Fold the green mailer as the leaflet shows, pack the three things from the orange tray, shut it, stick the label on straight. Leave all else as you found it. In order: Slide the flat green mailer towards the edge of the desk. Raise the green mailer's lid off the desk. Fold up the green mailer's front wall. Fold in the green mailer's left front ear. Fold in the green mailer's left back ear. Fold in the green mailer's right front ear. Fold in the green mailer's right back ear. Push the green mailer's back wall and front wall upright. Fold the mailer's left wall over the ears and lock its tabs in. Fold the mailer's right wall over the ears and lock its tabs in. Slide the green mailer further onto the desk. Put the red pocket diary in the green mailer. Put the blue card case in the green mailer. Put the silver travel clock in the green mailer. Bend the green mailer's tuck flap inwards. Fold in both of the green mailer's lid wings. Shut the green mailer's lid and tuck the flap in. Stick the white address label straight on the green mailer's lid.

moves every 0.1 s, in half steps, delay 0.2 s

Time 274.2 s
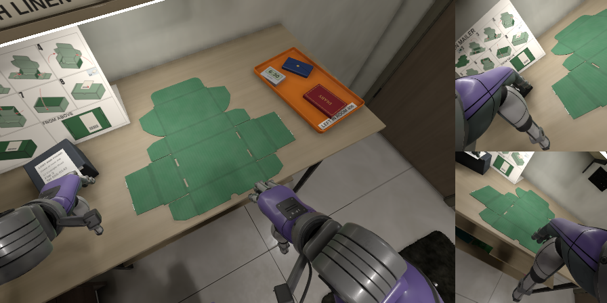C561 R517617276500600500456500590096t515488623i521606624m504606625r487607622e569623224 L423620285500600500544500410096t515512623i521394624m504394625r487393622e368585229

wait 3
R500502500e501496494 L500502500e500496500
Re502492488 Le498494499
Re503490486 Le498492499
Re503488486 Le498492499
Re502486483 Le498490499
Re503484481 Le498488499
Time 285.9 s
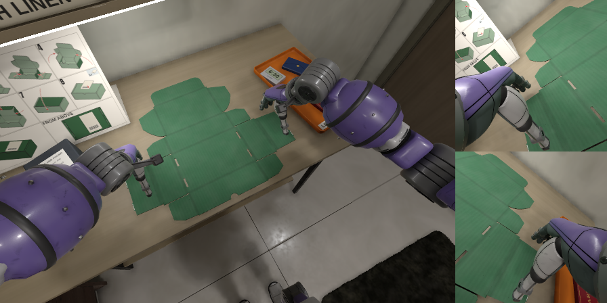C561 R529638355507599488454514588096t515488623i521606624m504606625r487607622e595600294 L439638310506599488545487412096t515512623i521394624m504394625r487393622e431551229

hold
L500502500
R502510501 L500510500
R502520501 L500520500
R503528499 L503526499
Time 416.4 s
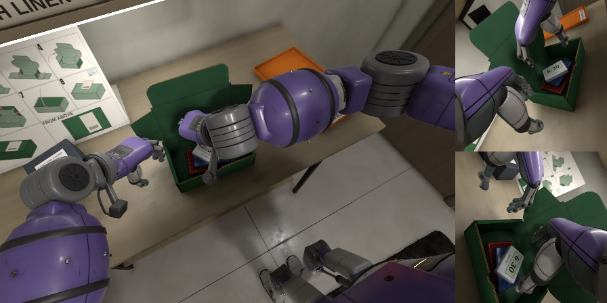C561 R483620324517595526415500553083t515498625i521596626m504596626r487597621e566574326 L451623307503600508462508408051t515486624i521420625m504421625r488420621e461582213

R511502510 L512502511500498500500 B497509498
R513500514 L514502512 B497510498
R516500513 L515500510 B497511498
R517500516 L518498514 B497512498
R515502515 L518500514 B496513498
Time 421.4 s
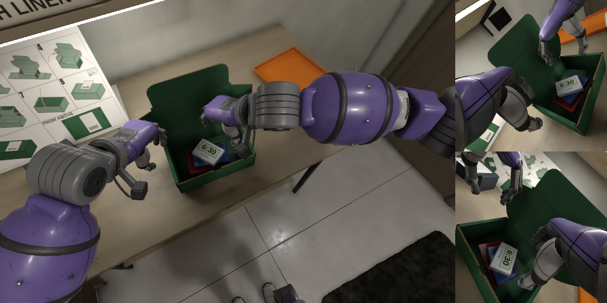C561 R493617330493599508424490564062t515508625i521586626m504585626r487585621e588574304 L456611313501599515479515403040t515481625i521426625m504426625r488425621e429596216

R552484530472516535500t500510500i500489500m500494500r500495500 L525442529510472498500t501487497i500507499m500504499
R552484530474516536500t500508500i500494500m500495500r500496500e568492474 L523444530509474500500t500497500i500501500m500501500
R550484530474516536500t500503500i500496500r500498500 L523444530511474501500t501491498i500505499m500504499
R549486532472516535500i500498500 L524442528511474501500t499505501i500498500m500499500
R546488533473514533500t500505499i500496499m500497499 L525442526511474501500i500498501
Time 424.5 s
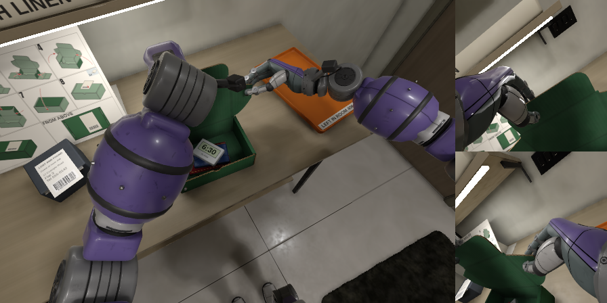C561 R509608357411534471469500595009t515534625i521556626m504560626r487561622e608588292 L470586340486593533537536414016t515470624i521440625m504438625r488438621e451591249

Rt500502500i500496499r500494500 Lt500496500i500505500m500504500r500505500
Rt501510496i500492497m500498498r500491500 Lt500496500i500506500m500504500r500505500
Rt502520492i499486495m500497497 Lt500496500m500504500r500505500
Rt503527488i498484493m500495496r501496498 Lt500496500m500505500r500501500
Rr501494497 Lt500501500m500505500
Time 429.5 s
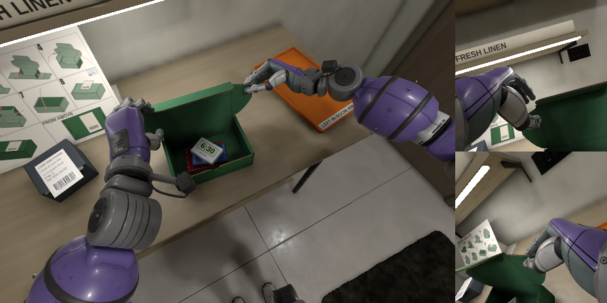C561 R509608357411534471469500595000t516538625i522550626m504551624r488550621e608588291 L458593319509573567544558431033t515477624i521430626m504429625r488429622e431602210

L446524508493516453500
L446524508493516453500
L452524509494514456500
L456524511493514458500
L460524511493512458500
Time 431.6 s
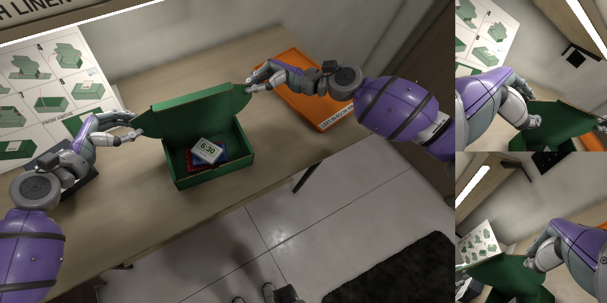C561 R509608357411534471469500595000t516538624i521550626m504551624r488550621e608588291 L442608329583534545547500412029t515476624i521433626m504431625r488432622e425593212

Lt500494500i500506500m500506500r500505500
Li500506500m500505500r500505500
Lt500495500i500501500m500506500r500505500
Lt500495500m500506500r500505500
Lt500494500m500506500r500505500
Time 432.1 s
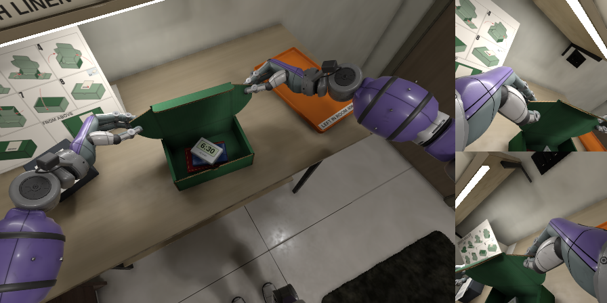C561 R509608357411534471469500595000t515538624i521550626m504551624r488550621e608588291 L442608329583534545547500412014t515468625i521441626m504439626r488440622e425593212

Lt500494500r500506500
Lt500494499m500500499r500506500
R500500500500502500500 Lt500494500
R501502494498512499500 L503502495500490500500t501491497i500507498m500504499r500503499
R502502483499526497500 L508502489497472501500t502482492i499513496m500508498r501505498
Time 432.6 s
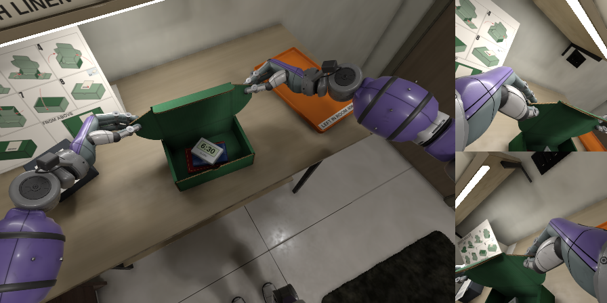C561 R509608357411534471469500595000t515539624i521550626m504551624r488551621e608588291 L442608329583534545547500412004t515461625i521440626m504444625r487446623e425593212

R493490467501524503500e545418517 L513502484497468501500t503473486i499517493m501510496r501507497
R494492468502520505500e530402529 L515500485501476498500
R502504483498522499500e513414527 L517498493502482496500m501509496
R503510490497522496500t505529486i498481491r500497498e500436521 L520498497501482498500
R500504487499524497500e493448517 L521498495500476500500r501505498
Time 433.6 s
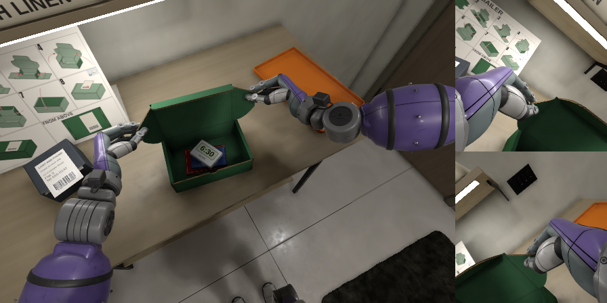C561 R510608350407534514514499599000t515540624i521552626m504552624r487551621e615562298 L447608324554535576581501442000t516458624i521445624m505447625r488449621e435607200

R475504462500536500500e461556506 L536506492501460498500
R471504465500534500500e465606484 L536508496499460497500e619538522
R472506472500534500500e460622472 L537510499501464498500e591522521
R473508474499536502500t504528487m500496498r501498499e440598482 L540514496504466497500e577514513
R472510472501534503500e427570493 L539520491505472496500e561510500
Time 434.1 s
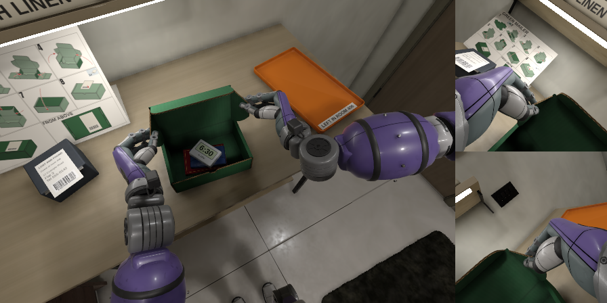C561 R507608343416534543545499589000t516540624i521552626m504552624r488549620e608573299 L454608321523534591597501475000t517459624i521445624m505446625r487450621e467624202

R474514468503528504500e434560488 L534526486505482496500t500474488m500511495r500501500e537506486
R479520467503520504500r500499500e449562476 L531534480506492497500e513504471
R485526465502512505500e468560467 L525542477508500497500e492502460
R489530465503506506500m500494497e484552467 L521548477508502497500m501513494r501503499e483502459
R493534469505500507500 L516552482509502496500e481500463
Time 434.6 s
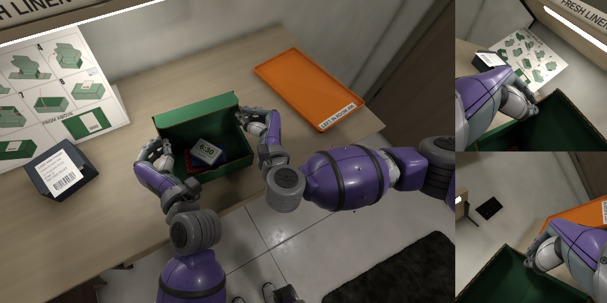C561 R505611337430530565568499573000t516540624i521554627m504553625r488550620e594592294 L460612317504527596600501495000t516459624i521444625m504444626r487449622e479626201

R496534473505496507500t503526487m501492496 L511550483509500496500e483498468
R497538476505496507500 L504552484506498497500m500514492e488498476
R500540479507500508500 L499546488504496497500e499500481
R504540484505502507500 L498532495
R506532489502504505500 Lt501475488i499513495r500503498
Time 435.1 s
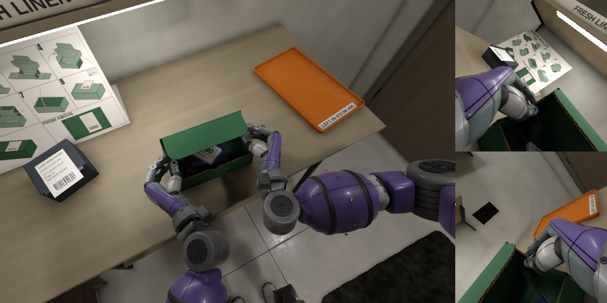C561 R506619330431521569571499570000t515540624i521555627m505554625r488549620e593601287 L461621311501517599600501498000t516459624i521444624m504444626r488449622e476626192

R504522493499502502500i498475489
R500514496
hold
Lm502514492r500500501
Rt502523490i498481492m500495497 Lt502484494i499507498m502509496r500500501
Rt502520492i498483493m500496498r500501501 Lt500497499i500501499m500502499r500500499
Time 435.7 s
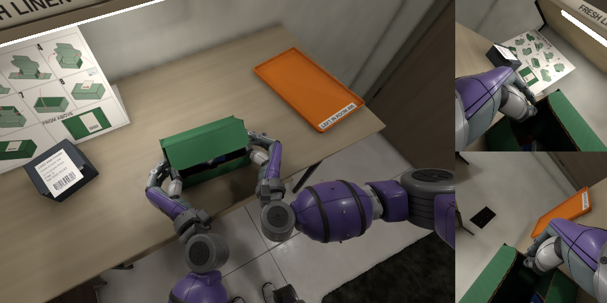C561 R508622329433516573573500568000t517540624i521553626m505553625r488548620e592605284 L461623310501517599600500499000t514459624i521445624m503444626r488453620e476627190

Rt501518493i498483493 Lt500501500i500499500m500499500r500499499
Rt500516494m499497499 Lt500501500i500499500m499498500r500498499
Rt498516494 Lt500502500i500498500m500498500r500498500
Rt498516494m500498499 Lt500502500i500498500m500497500r500497500
Rt498515495i493485494 Lt501508500i500492500m500492499r499487502
Lt501514500i500484500m500488499r500481501
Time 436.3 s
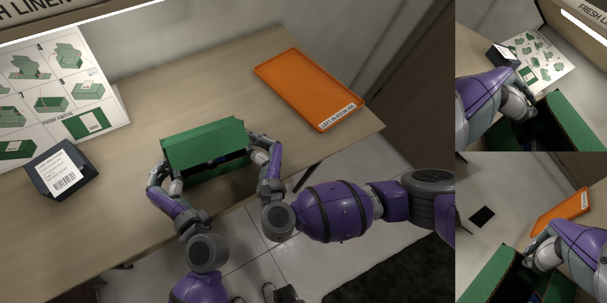C561 R508623329433517572573500568000t519538624i526552626m504552624r488549621e592605284 L461623311501517599600500499004t513461624i521442625m502442626r488451620e476627190

Ri496486494 Lt501518500i500478500m501482499r499474501
Ri501489496 Lt501519500i500480500m501483500r500472499
Lt501519500i500483500m501483500r500478500
Rt499515494m499500500 Li500491500r500488500
Lt500508500i500497501r500497501
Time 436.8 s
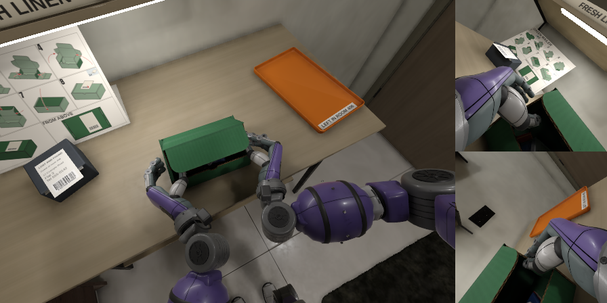C561 R508623329433517572573500568000t517537625i521551626m505552624r488549621e592605284 L461624311501518598600500498043t515479624i521420625m503424625r487424621e476627191

Li500501501
Rt499515495m500499500
hold
hold
hold
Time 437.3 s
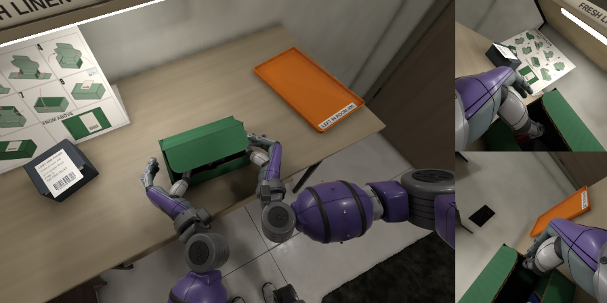C561 R508623329433517572573500568000t517537625i521551626m504552624r488549621e592605284 L461624311501518598600500499065t515493624i521413626m504413625r488413621e476627191

L504502493
L511502474
L514502456
Rt498515495 L507500443
L498494443495504504500e481488442
L492478460484514514500e445482458
L489464478473524522500e415478480
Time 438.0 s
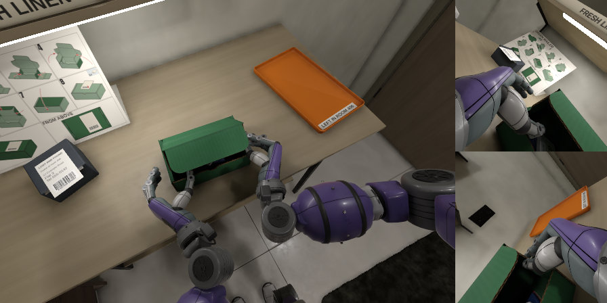C561 R508623329433517572573500568000t517537625i521551626m504552624r488549621e592605284 L464624303501518598600500499065t515493624i521413626m504413625r488413621e478626183

L489460494468528526500e404474502
L493462501467528528500e403470517
L499456506467528528500e405466531
Rt497515495i499491497 L508458511465528527500e413464545
L515458515466528525500e427466561
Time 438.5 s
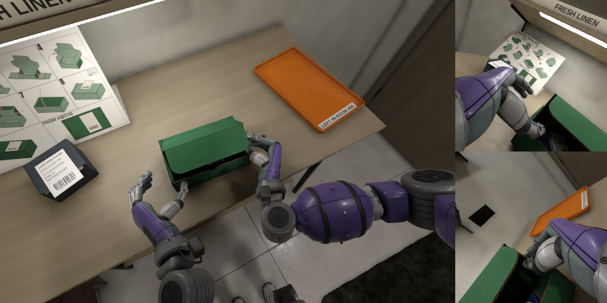C561 R508623329433517572573500568000t516537625i521551626m504552624r488549621e592605284 L462616297514540590596516478065t515493624i521413626m504413625r488413621e458620178

L519458519466528525500
L522462523465530527500
L525462529465530527500
L525466534465528527500
L527470539465528527500
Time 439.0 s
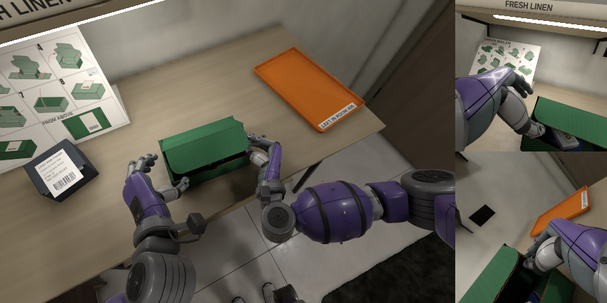C561 R508623328433517572573500568000t515537625i520552626m504552625r488549621e592605284 L466607300521569569582526449065t515493624i521413626m504413625r488413621e440612195

L531476544465530527500
L539482550465530527500
L546488554465528527500e519452614
L550494556468526526500
L546502554472524524500
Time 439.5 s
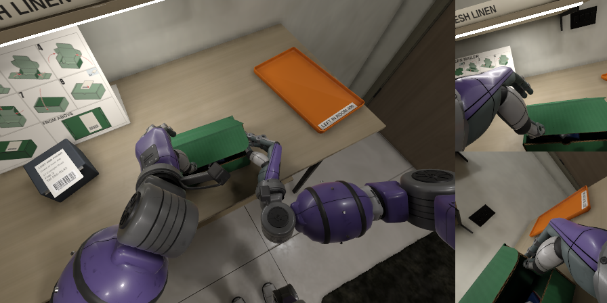C561 R508623328433517572573500568000t515537625i520552626m504552625r488549621e592605284 L474601309515591539559524422065t515493624i521413626m504413625r488413621e437602223

L535506541479520518500
L518504521488510510500
hold
hold
hold
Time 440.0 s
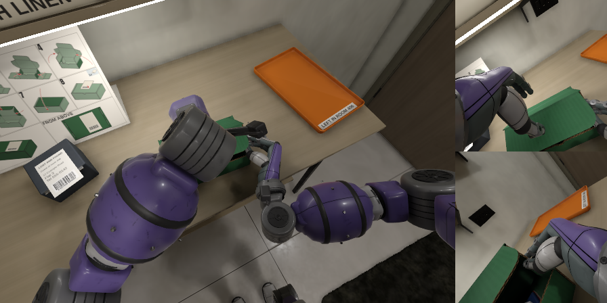C561 R508623329433517572573500568000t515537625i520552626m504552625r488549621e592605284 L483601319502599516540514409065t515493624i521413626m504413625r488413621e444593242

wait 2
L499500502
hold
L499500502
hold
Rt497515494
hold
L501510498497500501500
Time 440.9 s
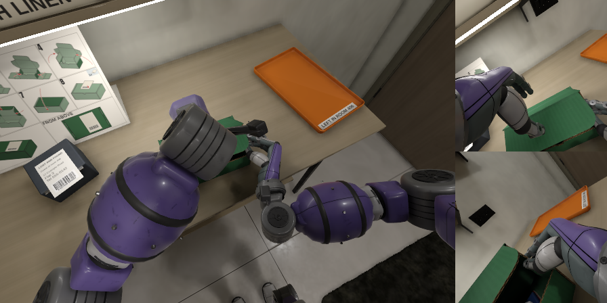C561 R508623328433517572573500568000t515537625i520552626m504552625r488549621e592605284 L483601319503599516540514409065t515493624i521413626m504413625r488413621e444593242

L502522496494500503500
L505528496493500505500
L505528496493500505500
L503526499492500503500
L499526502491500500500
L497524505489500499500
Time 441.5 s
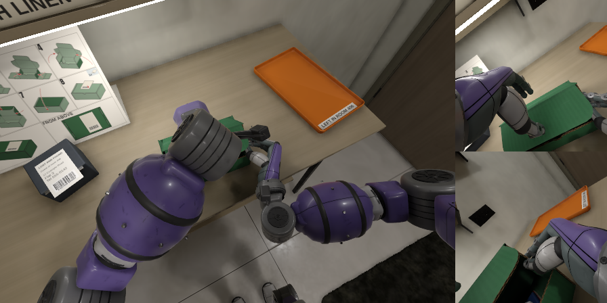C561 R507623328433517572573500568000t515538624i520552626m504552625r488549621e592605284 L484606318500599512539511409065t515493624i521413626m504413625r488413621e445595242

L499524506489500499500
L499522506491500500500
L499522506491500500500
L498516504494500499500
hold
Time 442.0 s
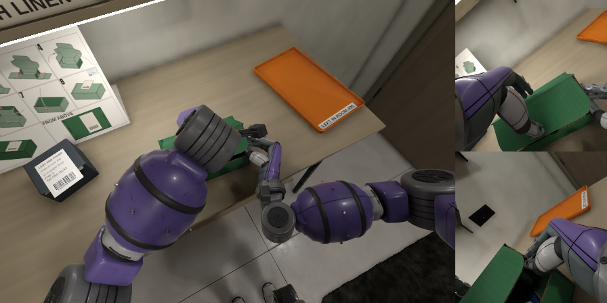C561 R508624328433517572573500568000t515537624i520552626m504552625r488549621e592605284 L483612319500600503539503408065t515493624i521413626m504413625r488413621e447595243

hold
Rt497512496i500492497
Rt499505499i500497499 Li500501499
Rt500499500i500501500m500501500 Lm501501500
Rr500502500
Rt500499499i500503500m500503500r500503500 Lt501500500i500501500m501501501
Rt500499499i500506501m500503500r500504500
Rt500497499i500508501m500505500r500506500
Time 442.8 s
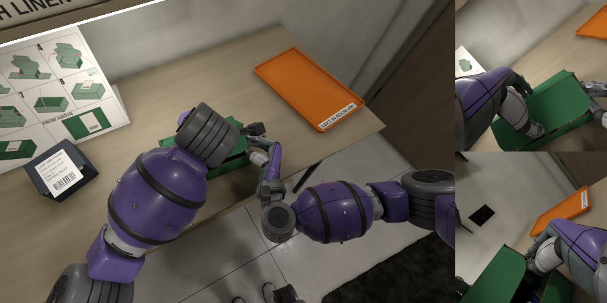C561 R508624329433518572573500568002t515535625i520551626m504553625r488549621e592605284 L483614320500600500540500408066t515493624i521413625m504413625r488413621e448595243

Rt500491500i500517499m500510501r500513501
Rt500486500i500521496m500515501r500519501
Ri501519497m500514500r499521501 Lm499502500
Rt500494500i501509499m500509500r499512500 Li500501501
Ri501501502r499504500
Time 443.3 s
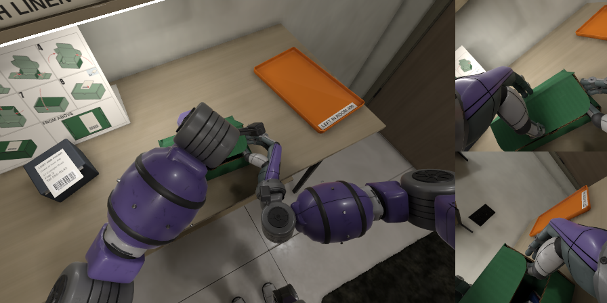C561 R507624328432518572573500569022t515527624i520564626m504564625r488562621e592605284 L483614320500600500539500408066t515494624i521413625m505413626r488413621e448595243

Lt500499500
Lm500502499
hold
R506500485 Lt500498500
R515502467
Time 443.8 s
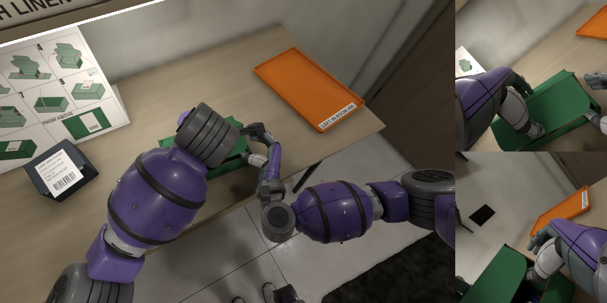C561 R507624329432518572573500569037t515521624i521573626m504572625r487573621e592605284 L483614320500600500539500408066t515494624i521414626m504413626r488413621e448595243

R527502458 Li500500499
R540502458 Lm500501500
R553490472e548486494
R563476488e560472502
R567464501e566462503
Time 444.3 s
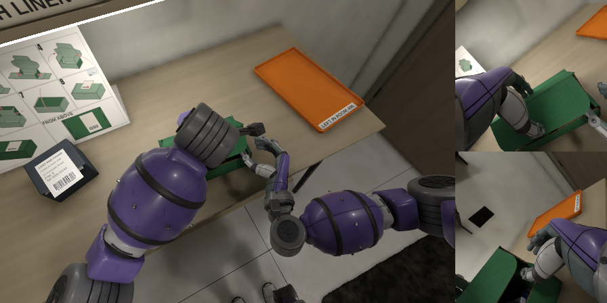C561 R513624321432518572573500569037t515521624i521572626m504573625r487573621e597606281 L483614320500600500539500408065t515493624i521413625m504413625r488413621e448595243

R569462507e568460500
R547472504e548468498 L500502500t500498501
R520490501 Lm500502501
R502498501 Li500501501
Li500500501
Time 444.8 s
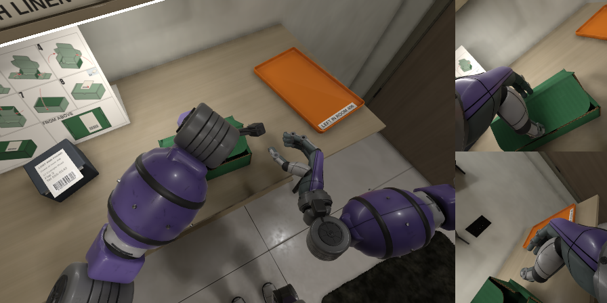C561 R529616320432518571573500569037t515521624i521572626m504573625r487573621e612597281 L483614319500600500539500408065t515493624i521413625m504413625r488413621e448595243

Lt500501500i500501500
Lt500497500i500504500m500502500r500506500
L500504500504500502500t500494500i500505500r500507500
L500510500516502508500
L501516498526502511500
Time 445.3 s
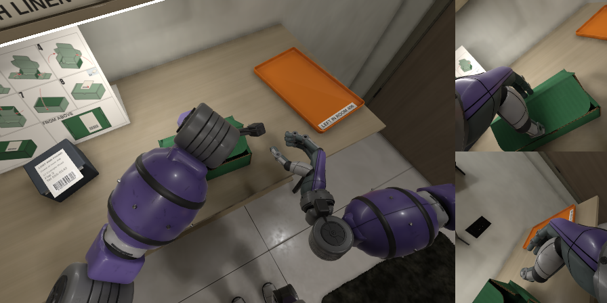C561 R529616320432518572573500569037t515521624i521572626m504573625r487573621e613597281 L483614320500600500539500408064t515493625i521415625m504414626r488416622e448595243

L499518497532502512500i500503500m500502500r500502500e482520466
L501516498528502510500t500495500i500504500m500503500r500502500
L501510498517502507500t500495499m500503499r500503500
L500504500t500494499i500504499m500503499r500503500
Lt500494499i500505499m500503499r500504500
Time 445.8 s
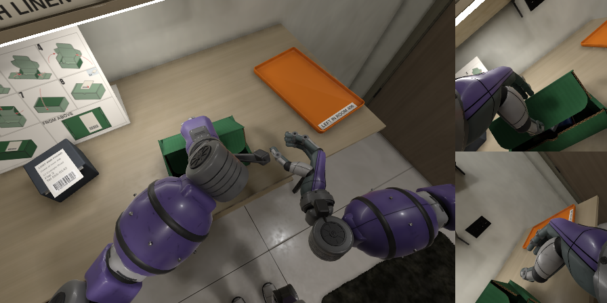C561 R529616320432518572573500569037t515521624i521572626m504573625r487573621e613597281 L483617320491597522537524410056t515489625i521419626m504417626r488421622e445599237

Lt500494500i500505500m500503500r500501500
Lt500493500i500505500m500503500
Li500505500m500503500r500501500
Lm500503500
Li500506500
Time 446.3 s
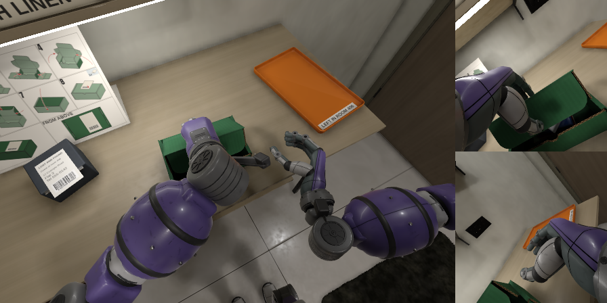C561 R529616320432518572573500569037t515521624i521572626m504573625r487573621e613597281 L483617320491597523537525410052t515487625i521420625m504420625r488422622e444600236

hold
L501506498509500505500
L501510498519500508500
L502514496524500510500t500493499m500503499r500501500
L502514496526500511500t500493499i500506499m500504499
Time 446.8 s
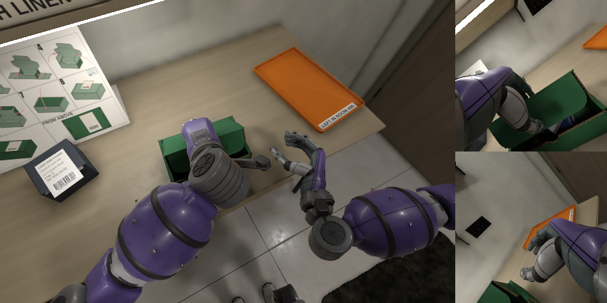C561 R529616320432518572573500569037t515521624i521572626m504573625r487573621e613597281 L483618320489596527536529412050t515486625i521422626m504421625r488423622e444600235

L501514498526500511500m500504500r500501500
L501514498525500509500i500506499
L501510498517500507500
Lt500495500i500505500m500503500r500501500
hold
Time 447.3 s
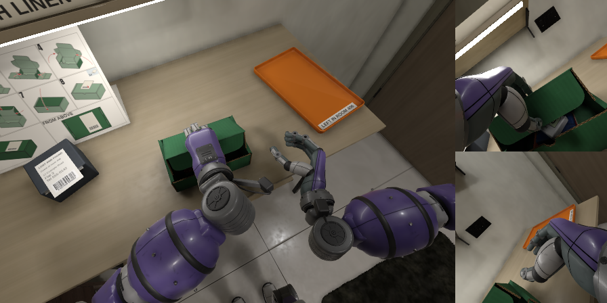C561 R529616320432518572573500569037t515521624i521572626m504573625r487573621e613597281 L483620320481586547533551420043t515482624i521425625m504424625r488424622e444605228

hold
hold
L500514496512500504500
L502526492522500509500t500495499i500505499m500503499r500501500e500514475
L503534490526500511500t500494499i500506499m500503499e501516471
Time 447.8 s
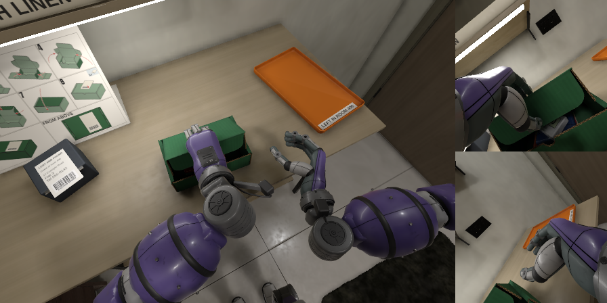C561 R529616320432518572573500569037t515521624i521572626m504573625r487573621e613597281 L483620320480585549532553422041t515481624i521426625m504425625r488425622e444605228

L503530490524500510500
L503522495515500506500r500501500
L501512498
L500504500502500501500r500501500
Lr500501500
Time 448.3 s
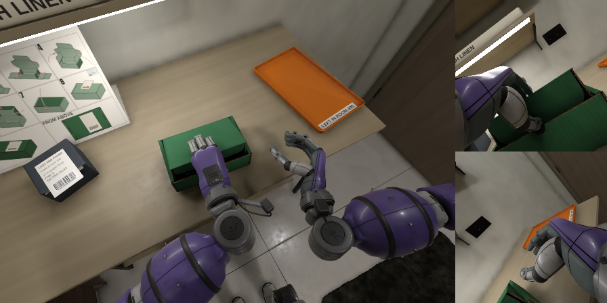C561 R529616320432518572573500569037t515521624i521572626m504573625r487573621e613597281 L484625318474573563528569433040t515481624i521427625m504426625r488426622e445609222

hold
L498502499498500499500t500496500i500504500m500502500
L497500496488500496500t500499500i500501500m500501500
L493496492478500491500t500501500i500499500m500499500r500499500
L491492491472500490500t500501500m500499500r500498500
L489490490472500490500t500501500i500499500m500499500r500497500
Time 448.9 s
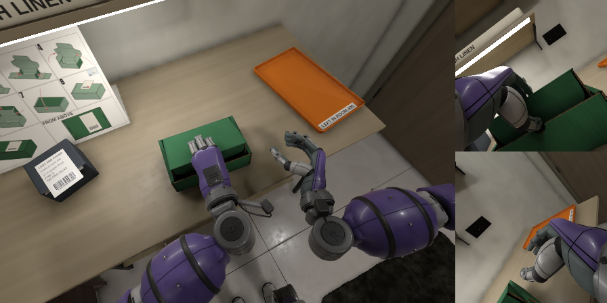C561 R529616320432518572573500569037t515521624i521572626m504573625r487573621e613597281 L484625318475575562528567431041t515482624i521426626m504426625r488427622e445609221

L491488491473500488500i500499500m500499500r500497500
L491490491474500489500t500503500i500495500m500495500r500493500e487480516
L497498489478500491500t500506500i500491500m500491500r500491500
L500506487485500494500i499491499m500492499r500493500
L506516485491500495500i500496500m500496500
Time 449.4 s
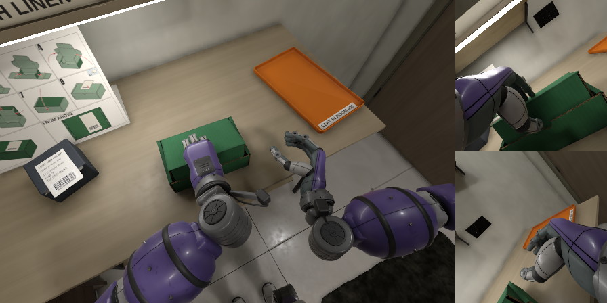C561 R529616320432518572573500569037t515521624i521572626m504573625r487573621e613597281 L482624315483589542534545417048t515485624i521422626m504422625r488422622e442605224

L506524485496500498500
L504532488
L503534490i500503500m500504500
L501530494i499504500m500505500
L502526496m500506500
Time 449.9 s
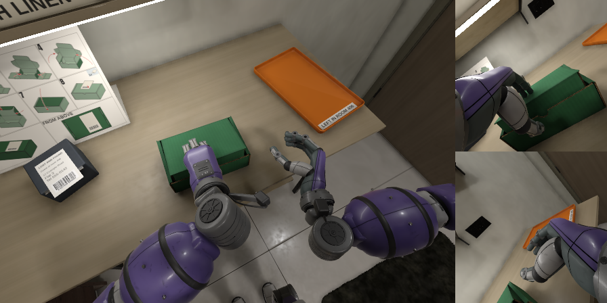C561 R529616320432518572573500569037t515521624i521572626m504573625r487573621e613597281 L483628311486593535535538414064t515490624i521413626m504412625r488415622e442606223

L501518498i499503500m500507500
hold
Li500501500m500506500
L500500500i501500500m500507499
L500484500i501499500
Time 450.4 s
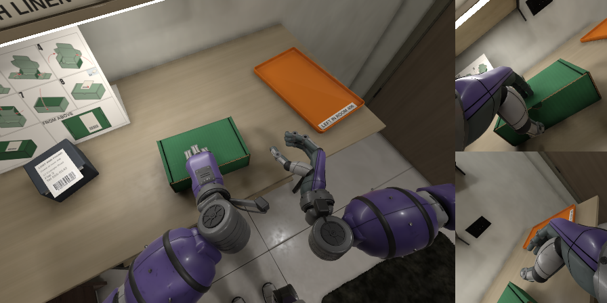C561 R529616320432518572573500569037t515521624i521572626m504573625r487573621e613597281 L483632310486593535535538414061t515491624i520417625m504413626r488415622e442607221

L500466500e493488514
R500500500 L500452500m500500501
L500454500m500496501
L500472500
hold
